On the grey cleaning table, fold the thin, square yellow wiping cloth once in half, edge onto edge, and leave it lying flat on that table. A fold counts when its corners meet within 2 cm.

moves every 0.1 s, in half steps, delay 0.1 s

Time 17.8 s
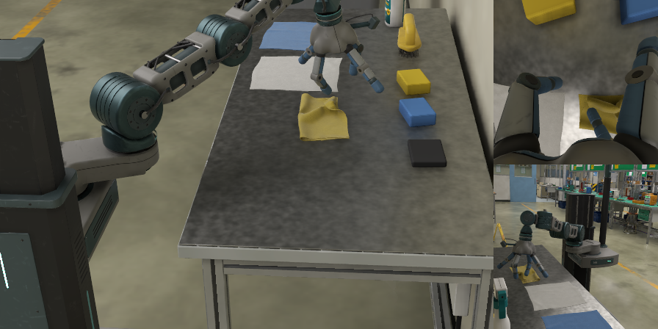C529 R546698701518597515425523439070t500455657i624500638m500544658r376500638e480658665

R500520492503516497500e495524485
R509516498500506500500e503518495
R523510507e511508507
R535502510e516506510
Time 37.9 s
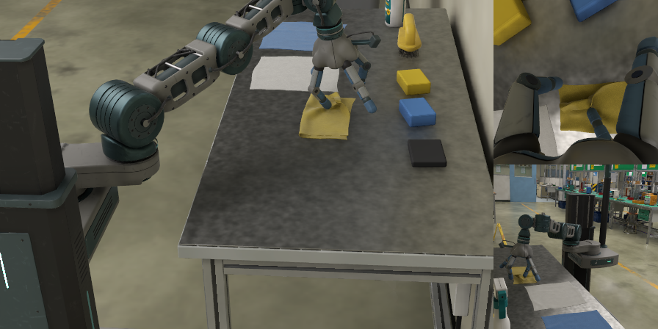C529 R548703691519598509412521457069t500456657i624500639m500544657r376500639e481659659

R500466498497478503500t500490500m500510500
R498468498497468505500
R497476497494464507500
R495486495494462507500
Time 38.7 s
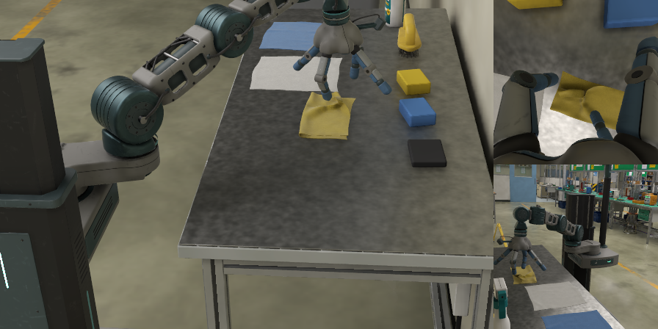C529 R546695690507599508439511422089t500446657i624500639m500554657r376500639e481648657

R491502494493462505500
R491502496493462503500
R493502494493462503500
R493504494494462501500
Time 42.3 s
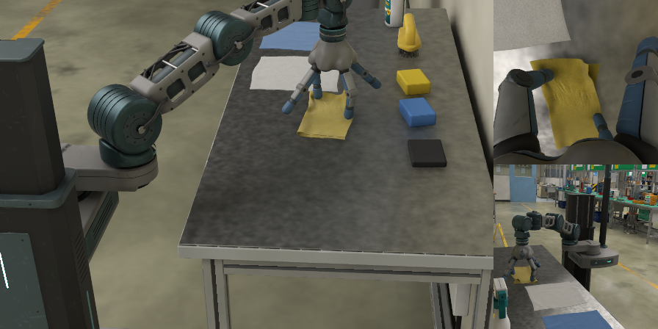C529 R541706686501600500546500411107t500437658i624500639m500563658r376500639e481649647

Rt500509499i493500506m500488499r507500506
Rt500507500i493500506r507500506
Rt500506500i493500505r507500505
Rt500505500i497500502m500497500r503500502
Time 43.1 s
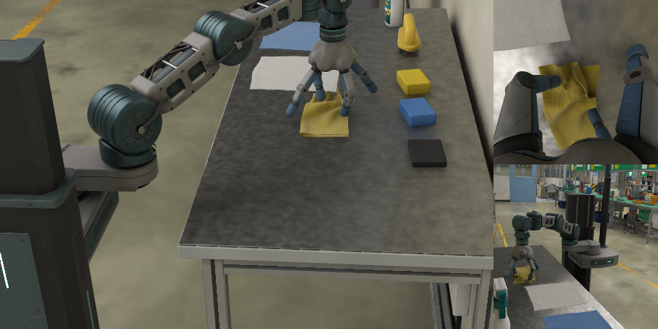C529 R541706686501600500546500411076t500452657i613500646m500547657r387500646e481649647

Ri503500498m500500501r497500498
Rt500496501i504500497m500506501r496500497
Rt500487501i506500496m500514501r494500496
Rt500483501i507500495m500519501r493500495
Rt500484500i506500495m500518500r494500495
Rt500488499i505500496m500515499r495500496
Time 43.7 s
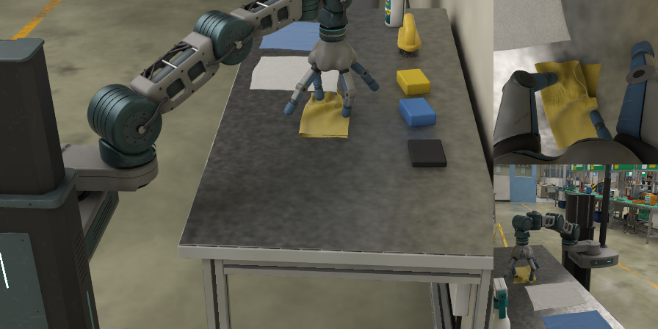C529 R541706686501600500546500411096t500441658i619500642m500556658r381500642e481649647

Rt500492499m500511499
Rt500494499m500509499
Rt500492499m500511499
R500494500t500493499m500510499
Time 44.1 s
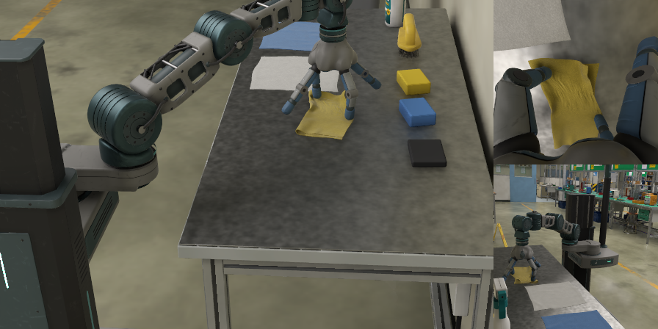C529 R541706686500600500546500411119t500431657i624500638m500568657r376500638e481649647

R500488500
R500478502t500497500m500505500
R500472500t500498500m500503500
R500470500t500505501m500494501
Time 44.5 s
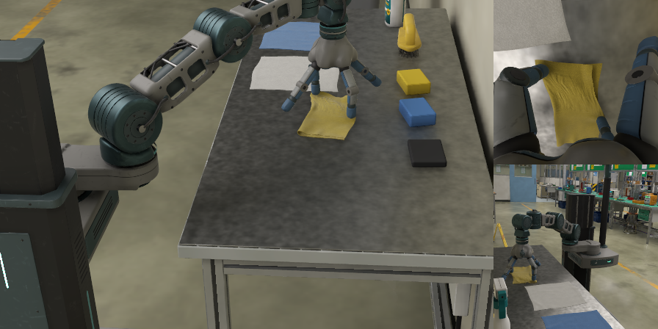C529 R541704686501600500546500411130t500426656i624500638m500575657r376500638e481647648

R500474500t500509501i497500503m500488501r503500503
R498484500t500512501i493500506m500484501r507500506
Rt500499500i501500499m500501500r500500499
Rt500496500m500505500
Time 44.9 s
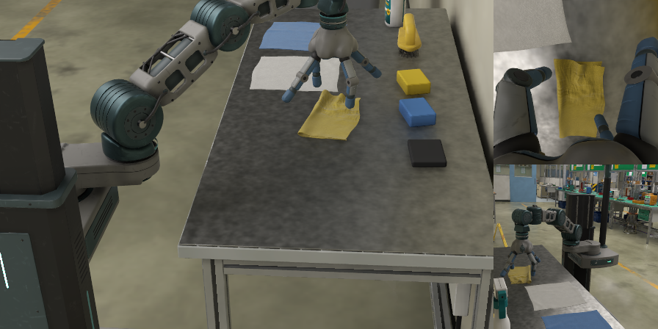C529 R541698686500600500546500411112t500434658i622500640m500565658r378500640e480642649

Ri504500496
hold
R500500500t500499500
Rr499500500
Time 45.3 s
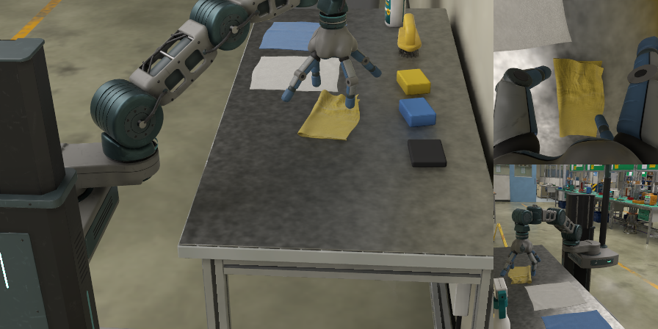C529 R541698686500600500546500411120t500430658i624500638m500570658r377500638e480641649

R495498503500488500500
R490496508502474502500
R487494511502466502500
R488496509501464504500
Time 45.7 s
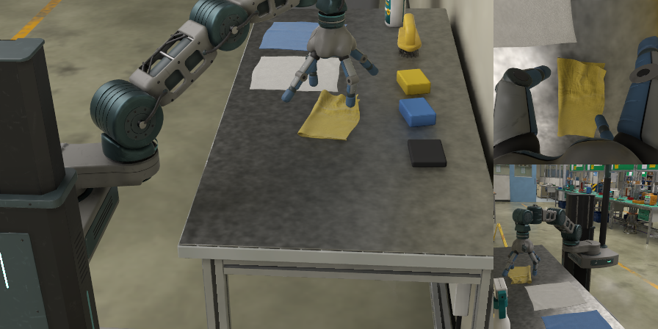C529 R540698687500600500554500416121t500430658i624500638m500570658r376500638e480643649

R485496511501464504500
R485498511501466504500
R486496509502466502500
R486496509502466502500e505524505
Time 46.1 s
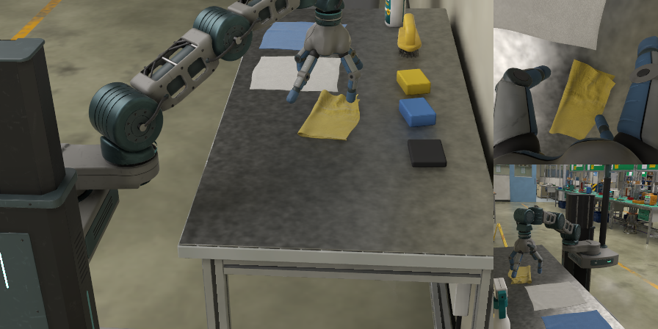C529 R537697689497600501574503433121t500430658i624500638m500570658r376500638e481648649

R488496509501466504500e504524509
R487498511501466504500e501512513
R485500511502466502500e496496509
R486500509502464502500e494496507
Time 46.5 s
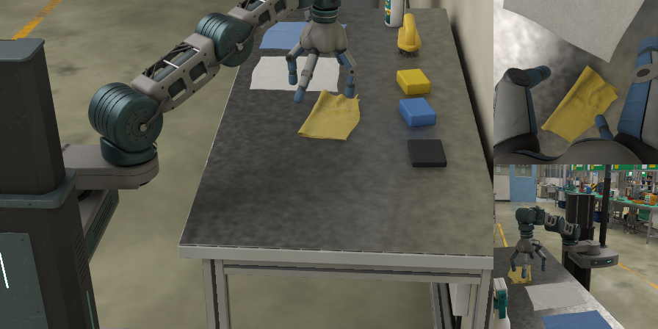C529 R534697692495600501589505455121t500430658i624500638m500570658r376500638e481651651

R486500509501464504500e496500509
R485500511501466504500e495498511
R487500511502466502500e496498509
R488500509502466502500e498498510
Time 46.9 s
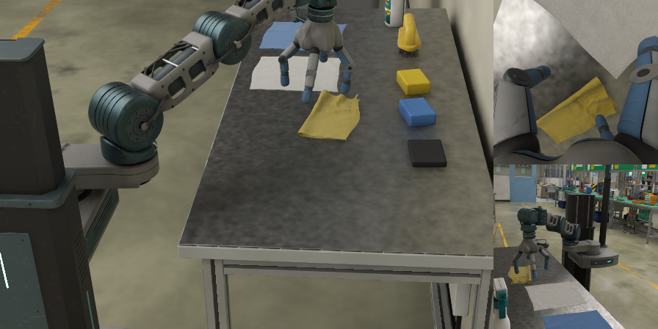C529 R531697694492600500598508480121t500430658i624500638m500570658r376500638e480651653

R485500511502466502500e496496509
R485502511502466502500e496498509
R490514506502476502500
R498528502
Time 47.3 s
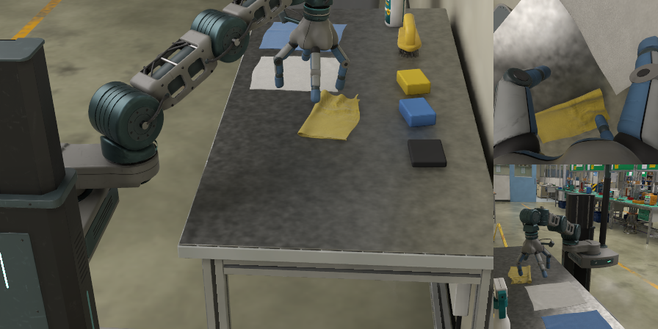C529 R528697696491600499599509505121t500430658i624500638m500570658r376500638e479650655

R500532500
R500526500
R500518500
R500512500
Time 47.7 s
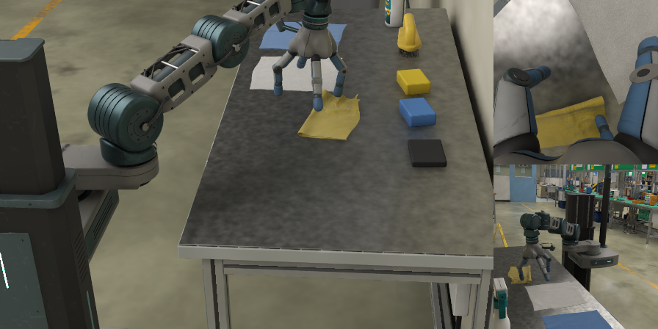C529 R528703696490599499599510510121t500430658i624500638m500570658r376500638e479654655

R500498502
R500482500
R505468497
R509460496
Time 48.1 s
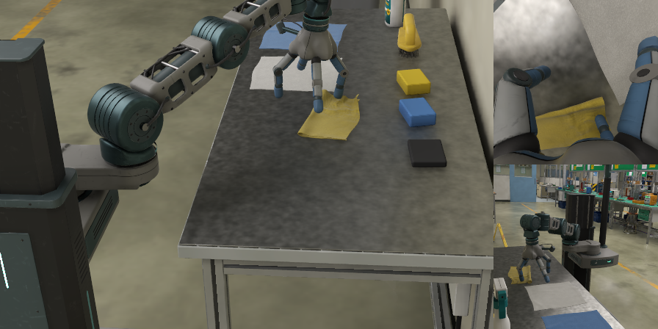C529 R528702696490599499599510509121t500430658i624500638m500570658r376500638e479653655

R509472496
hold
hold
R500498500
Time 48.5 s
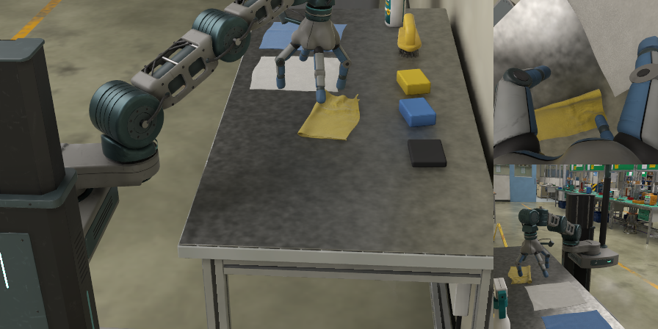C529 R529697695490599499599510509121t500430658i624500638m500570658r376500638e480650655

hold
R502500500
R524502493
R549504484
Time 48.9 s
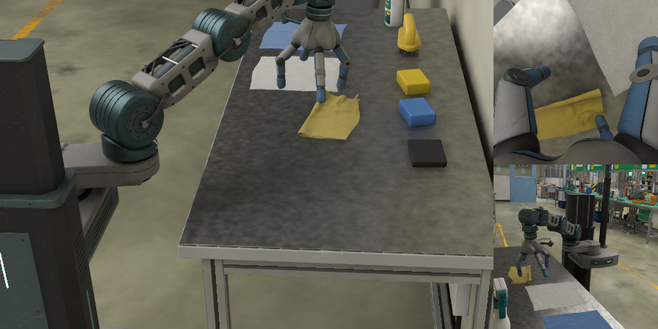C529 R530697695490599499599510509121t500430658i624500638m500570658r376500638e480650655

R551514485
R530526493e511512515
R515528497
R508524500
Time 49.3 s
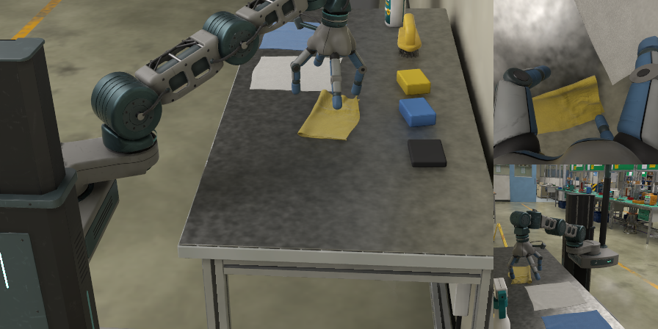C529 R538700693489599500599511509121t500430658i624500638m500570658r376500638e484654659

R504518501
R500514502
R500508500
hold
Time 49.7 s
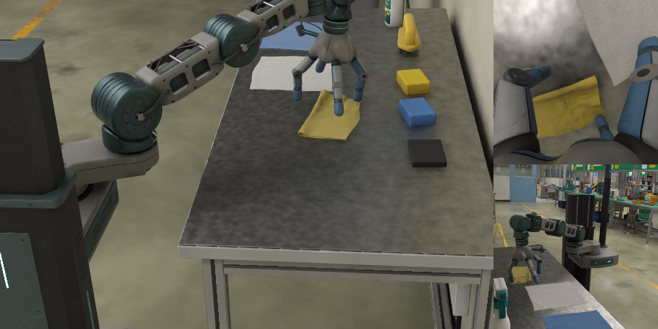C529 R539704693490599499599510509121t500430658i624500638m500570658r376500638e485655659

hold
R500494500
R498482500m500501499
R486468499
R473458494
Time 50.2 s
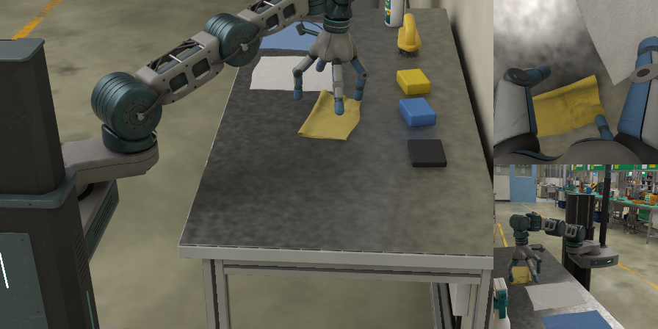C529 R539703693490599499599510509121t500430658i624500638m500570658r376500638e485654660

R456456486
R446462484
R460478487e477476468
R485492494
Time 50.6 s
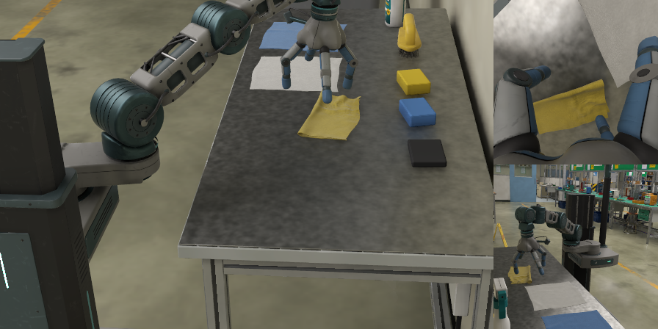C529 R531694691490600499599510509122t500430658i624500638m500571657r376500638e479644652

hold
hold
R469510518
R445520533
